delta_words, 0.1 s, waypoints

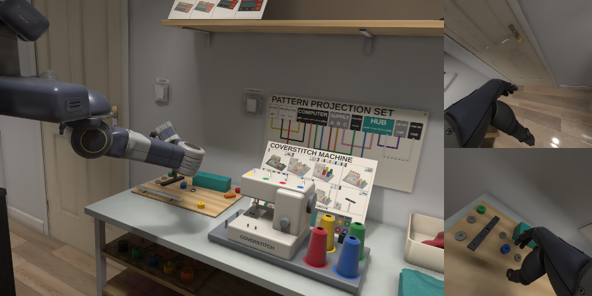R -147 493 1386, 0 100 0, 57 0 82, 55, tips 15 12 124, 24 81 126, 6 81 125, -10 40 65, -21 39 60. L -650 329 1408, 0 100 0, 18 0 -98, 96, tips 15 12 123, 21 -106 124, 4 -106 125, -13 -107 122, -28 -104 102. Base. Camera 579, 2 25 97, 100 -6 0

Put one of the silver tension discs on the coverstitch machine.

R up 1 near 1 tipaway 0t500500500i500500500m500500500r500500500l500500499 L left 1 tipaway 0 B530572499
